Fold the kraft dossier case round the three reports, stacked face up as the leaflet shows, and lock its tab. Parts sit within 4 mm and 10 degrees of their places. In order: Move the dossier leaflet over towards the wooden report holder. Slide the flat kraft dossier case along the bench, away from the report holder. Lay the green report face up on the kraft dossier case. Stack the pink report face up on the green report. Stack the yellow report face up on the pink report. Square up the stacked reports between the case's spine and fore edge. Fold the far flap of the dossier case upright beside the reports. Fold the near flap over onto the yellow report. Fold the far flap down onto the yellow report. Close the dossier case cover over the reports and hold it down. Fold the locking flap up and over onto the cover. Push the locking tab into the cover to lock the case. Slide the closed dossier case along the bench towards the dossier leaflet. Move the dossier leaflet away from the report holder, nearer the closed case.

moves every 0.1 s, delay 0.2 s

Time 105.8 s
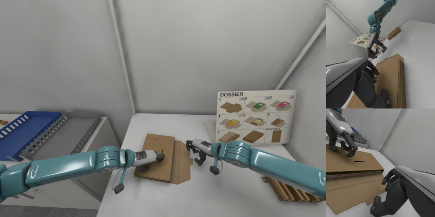C540 R533636320476597500452488587026t516519607i516576607m506543574e617581258 L489636308523597511413526458029t515483607i516422608m506457574e389583269

R501509505502492493500 Lt502502500
R501510503501496496500
R501509502501498497500
R500505501 Lt502503500
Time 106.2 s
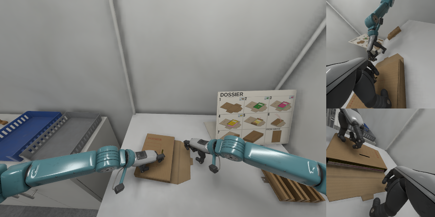C540 R535639322489599501439492579030t516516607i516578607m506544574e615579264 L489636308523597511413526458029t515483607i516422608m506457574e389583270

hold
hold
hold
R499508499
R498516499500499500500
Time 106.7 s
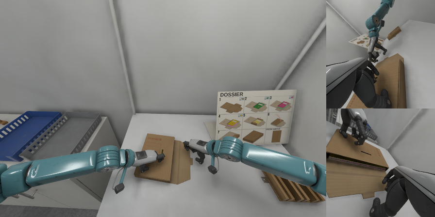C540 R535641323491600502438493578030t516516607i516578607m506544574e614580265 L489636308523597511413526458030t516484607i516422608m506457574e389583270

R497514500
R497507501 Lt502503500
R495502500
R493501500
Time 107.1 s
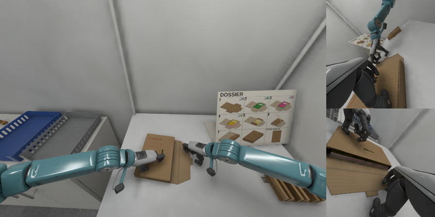C540 R534645323491600502437493577030t516516607i516578607m506544574e613582264 L489636308523597511413526458030t516484607i516422608m506457574e389583270

R495498501
R497495500
R498494500
R500496500t502500500
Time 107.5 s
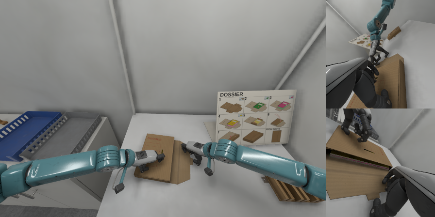C540 R532646323491600502437493577030t515516607i516578607m506544574e612583265 L489636308523597511413526458030t516484607i516422608m506457574e389583270

R504498500
R507500499
R506504499
R502507499
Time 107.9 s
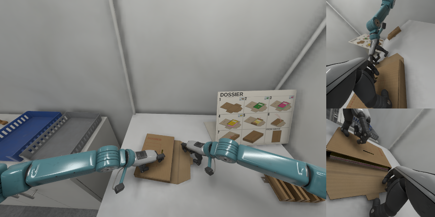C540 R533644323491600502437493577030t516516607i516578607m506544574e613582265 L489636308523597511413526458030t516484607i516422608m506457574e389583270

R498506500t499500500
R495502501
R494502501
R493502501
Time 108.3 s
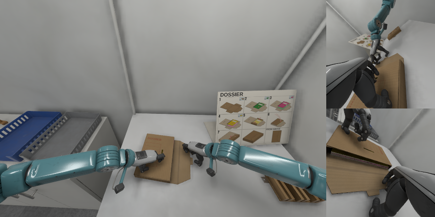C540 R534646323491600502437493577030t516516607i516578607m506544574e613582264 L489636308523597511413526458030t516484607i516422608m506457574e389583270

R495501501499500494500
R497500500498500489500t501500500
R497498501498500487500
R496497500498500486500
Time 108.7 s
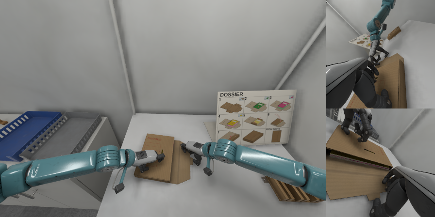C540 R532646323494600501437495577030t515516607i516578607m506544574e611583266 L489636308523597511413526458030t516484607i516422608m506457574e389583270

R495497500498500487500
R493498501498500489500t502501500 Lt501502500
R491499501498500493500t502501499
R490499501i500501501
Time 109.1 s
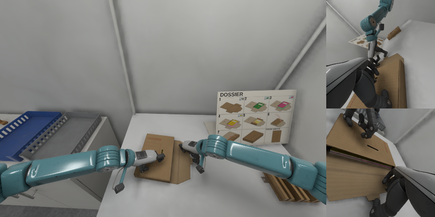C540 R532645323513599498437509577030t515515607i516577607m506544574e605584272 L489636308523597511413526458030t516484607i516422608m506457574e389583270

R491500501
R492501501500501501500t502500500e495499504 L499503499500499500500t501501500
R495501501500501499500 L491503497497495505500
R498502501500500496500 L483503493494491510500
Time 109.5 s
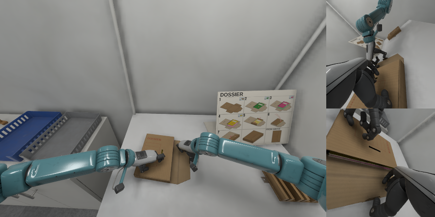C540 R529645323519598497438514577029t516516607i516578608m506544574e601584276 L489636308523597511413526458031t516485607i516422608m506457574e389583270

L477502491492488513500
L475502490492487513500t500502499
L475503490493486511500t500501499
L478503491494486508500
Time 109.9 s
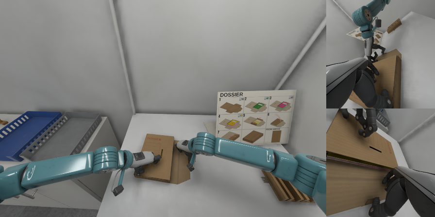C540 R528645324521598497439516577029t517516607i516577607m506544574e599584278 L482637306510599506416512448030t517484607i516422608m506457574e388583268

Rt499500500 L487503495496487505500t499500500
L497504498497490503500t499500500
Ri500502501 L501503499i500501500
L501502499499498501500
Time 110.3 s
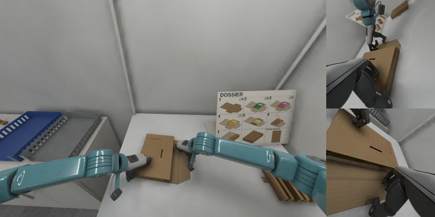C540 R528645324521598497439516577029t517516607i516577607m506544574e599584278 L473638302498600498427497432030t517484607i516422607m506457574e387583266

Li500500501
hold
Rt499499500i499503501
R501499499500500503500
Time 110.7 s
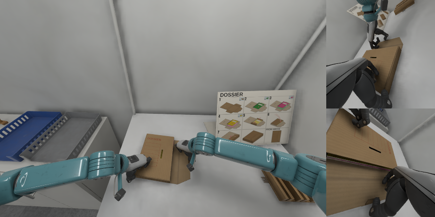C540 R527645324521598497439516577029t516516607i516577607m506544574e599584278 L473638302497600496431495428030t516484607i516422607m506457574e388584266

R503494497501500508500
R504491493502499513500i500501500
R505491487502499514500i500499500
R505494481502500514500i500498499
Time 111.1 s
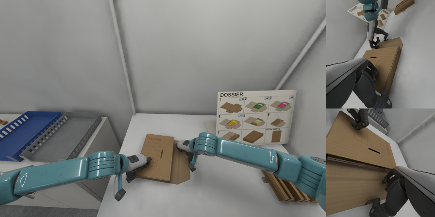C540 R528644323516599498438512578031t516516607i516580608m506544574e601584276 L474638301497600496431495428030t516484607i516422607m506457574e388584266

R504497476502500513500 Li500500502
R503500477501500510500
R501505482501500506500
R500509489 Li500499501
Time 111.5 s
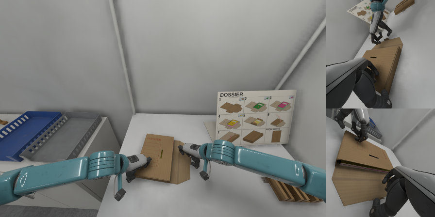C540 R529641316496600501437497577030t516516607i516578607m506544574e611583266 L474638302497600496431495428030t516484607i516422607m506457574e388584266

R500512495500500501500
R499511499
R498508501
R496504501
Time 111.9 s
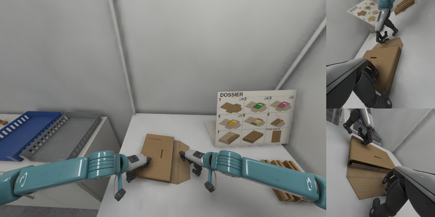C540 R529644311490600502437493577030t516516607i516578607m506544574e614585260 L474638302497600496431495428030t516484607i516422608m506457574e388584266

R494502501
R494500501t501500500 L500503500
R496496501
R498494501
